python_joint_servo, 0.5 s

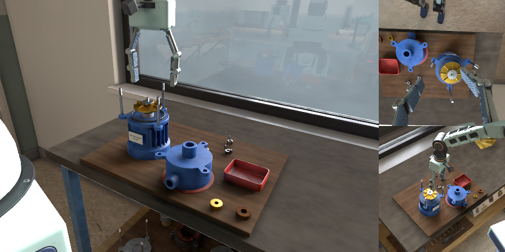R joints -14 31 24 98 -15 53 11, 461 268 244, 1 1 -100, -54 84 0, 92. Torso joints 439. Base. Camera 58 -273 423, 64 64 -42, 72 -69 4
arm.servo_j([-0.239, 0.545, 0.414, 1.715, -0.258, 0.924, 0.184])
arm.gripper.move(0.092)
torso.move(0.439)
base.move(0.000, 0.000, 0.000)

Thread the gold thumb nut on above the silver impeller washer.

arm.servo_j([0.130, 0.439, 0.504, 2.006, -0.293, 0.762, -0.529])
arm.gripper.move(0.050)
